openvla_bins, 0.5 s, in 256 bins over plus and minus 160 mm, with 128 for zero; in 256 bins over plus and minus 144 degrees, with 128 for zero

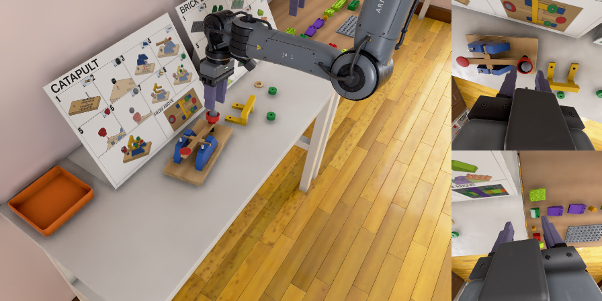R 257 -515 1354, -1 68 74, 49 -64 59, 60. L -30 -136 1038, -9 80 60, 53 -47 70, 40. Base. Camera 782, 1 -68 -73

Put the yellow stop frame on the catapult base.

128 128 128 128 128 128 163 173 116 154 131 159 151 109 128 128 128
